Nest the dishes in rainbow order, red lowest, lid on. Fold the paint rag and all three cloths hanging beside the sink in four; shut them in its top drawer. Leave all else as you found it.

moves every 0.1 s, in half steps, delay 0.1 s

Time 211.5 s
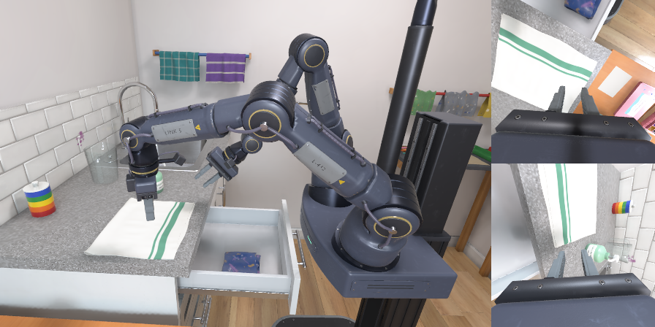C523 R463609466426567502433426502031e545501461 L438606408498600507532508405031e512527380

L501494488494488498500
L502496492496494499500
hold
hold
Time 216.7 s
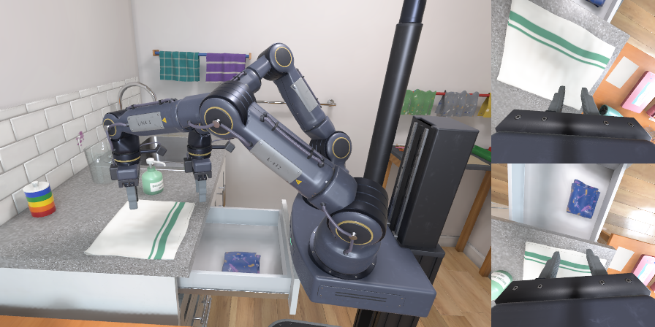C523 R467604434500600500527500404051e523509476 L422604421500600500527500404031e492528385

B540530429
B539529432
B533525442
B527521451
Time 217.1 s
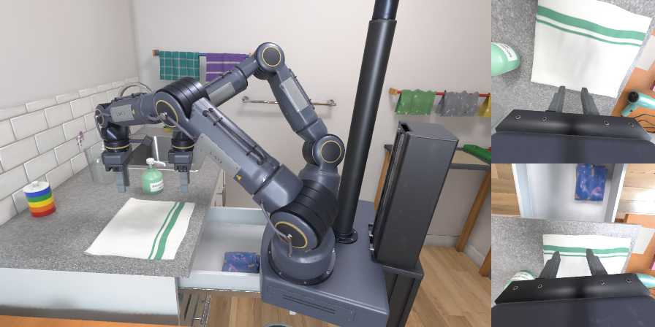C523 R455604446500600500509500400051e517509477 L408604441500600500509500400031e468527395

B518514467
B510508483
hold
hold
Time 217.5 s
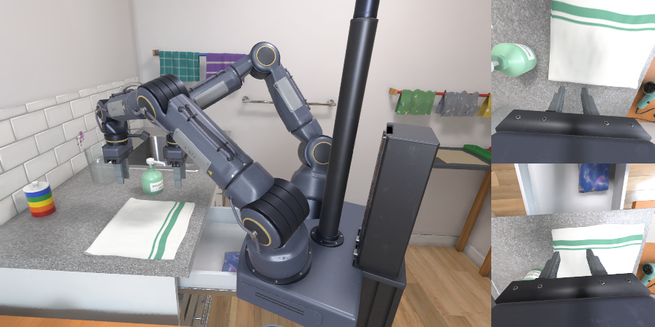C523 R449604454500600500498500400051e515508479 L402604455500600500498500400031e457527401

hold
hold
hold
hold
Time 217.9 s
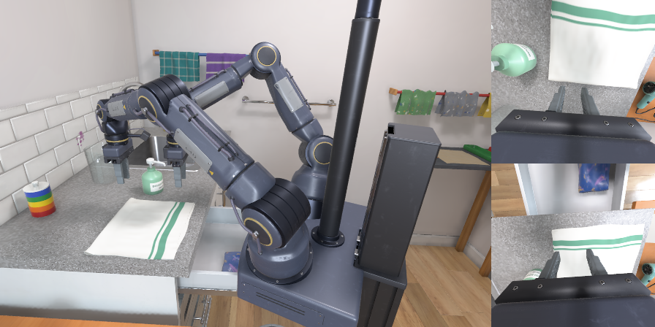C523 R449604454500600500498500400051e514509479 L402604455500600500498500400031e457527401

hold
R503506503 L503506503
R502516507 L502514507500500500507
R502528513500502500500 L502528513
R501538517500502500503 L503540520500502500515
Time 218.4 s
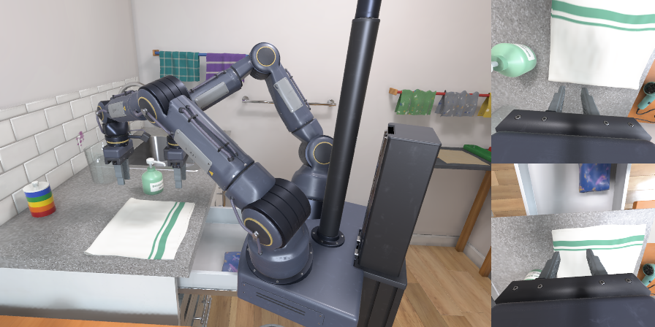C523 R449605454500600500498500400051e514509479 L402605455500600500498500400031e456528402

R502552521500502500500 L505552526
R503562526 L504560528502502501517
R504560524500502500500 L505558526502502501500
R505554520 L504552522500502500500
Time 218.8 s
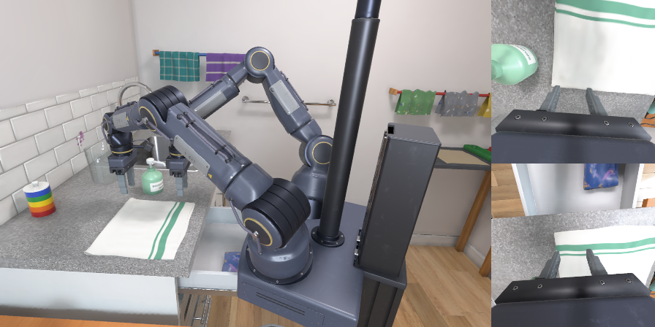C523 R449617459500600500497500400051e510513481 L402617461500600500497500400050e455535407

R504544516500502500500 L503542518500502500500
R501534511 L503532511500502500503
R501528504 L502526507
R502524501 L503526503
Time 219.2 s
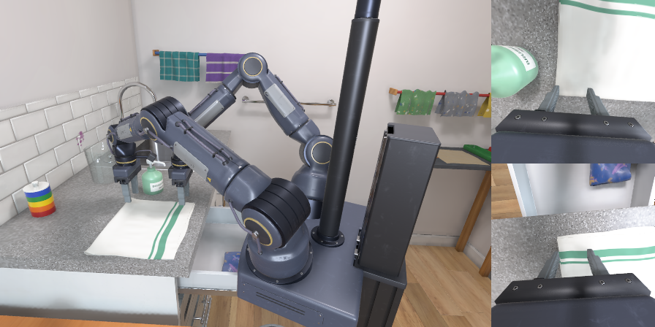C523 R449627463500600500496500400054e506517482 L402626465501600500496500400053e453541411

R502524501 L502524501
R504524501 L502524501
R502522501 L502522501
R502516501 L502516501
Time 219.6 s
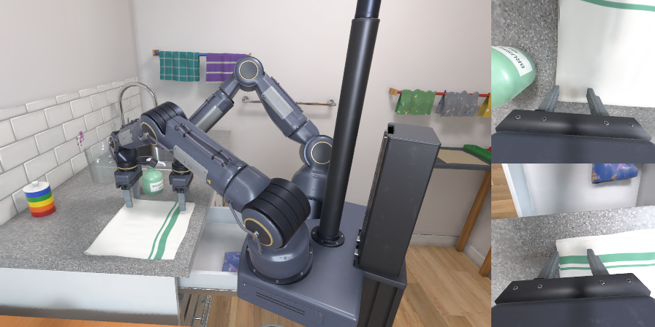C523 R449632463500600500496500400054e503519482 L403632466501600500495500400053e452544412

R502508501 L502508499
L502506499
L502506499500500500500
R502506501498500499500
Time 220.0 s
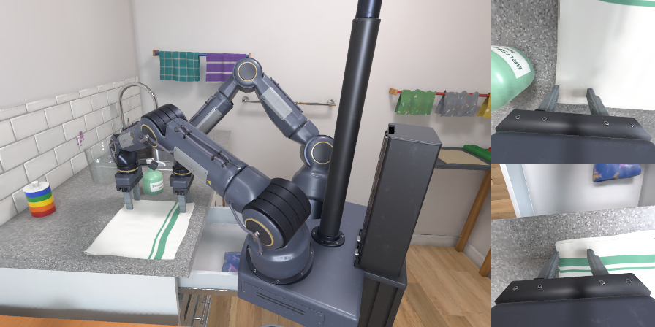C523 R449634463500600500496500400054e502520482 L402634466500600500495500400053e452545413

hold
hold
R502506499500500500495 L502506499500500500495
hold
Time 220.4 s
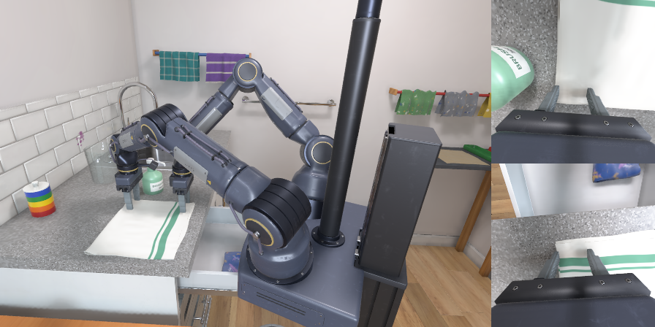C523 R449634463500600500496500400054e502520482 L402634466500600501495501400053e452545412

hold
hold
hold
hold
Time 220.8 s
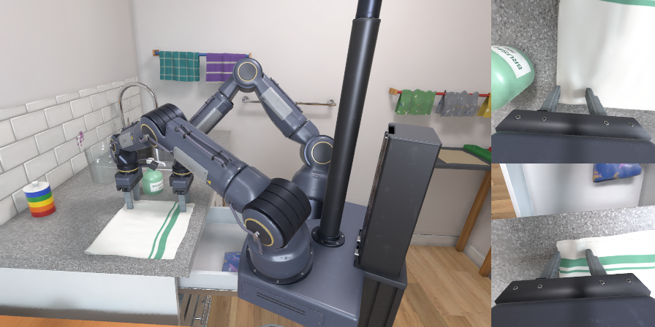C523 R449634463500600500496500400049e502520482 L402634466500600501496501400049e452545412

R502506499498500499496 L502504499498500499496
hold
hold
R502506499500500500495 L503504497500500500496
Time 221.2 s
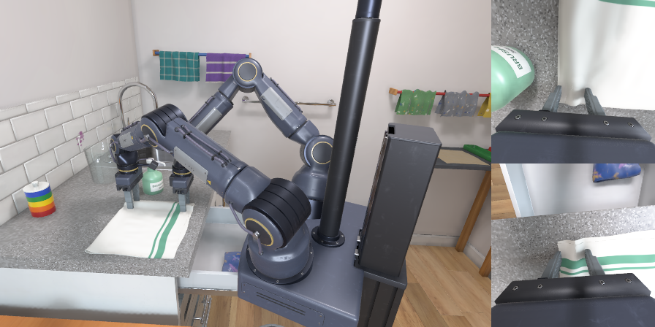C523 R449634463500600500495500400045e502520482 L402634466500600500496500400045e452545413

hold
hold
hold
R502506499498500499496 L503504497498500499496
hold
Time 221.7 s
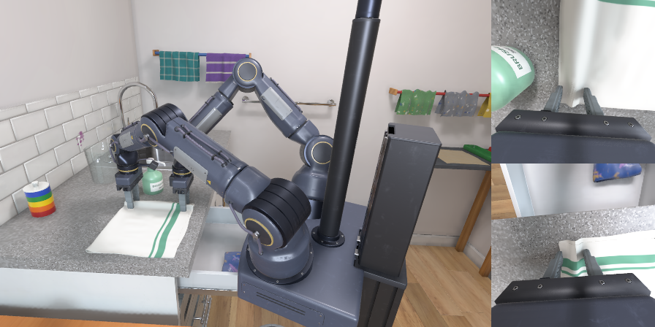C523 R449634464500600501495501400040e502520482 L402634466500600501495501400041e452545412

hold
hold
R503506497499500502496 L503504497500500500496
hold
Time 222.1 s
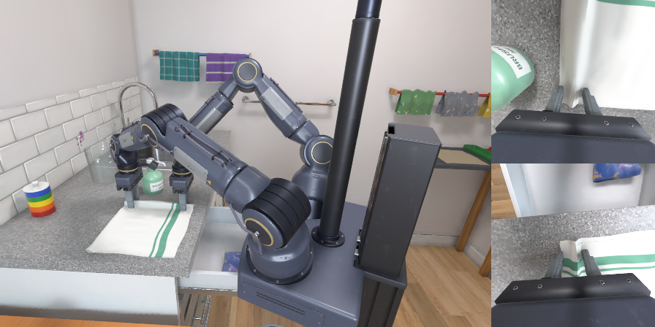C523 R449634464500600500495500400033e502520482 L402634466500600501496501400033e452545413

hold
hold
R503506497499500498496 L503504497498500499495
hold
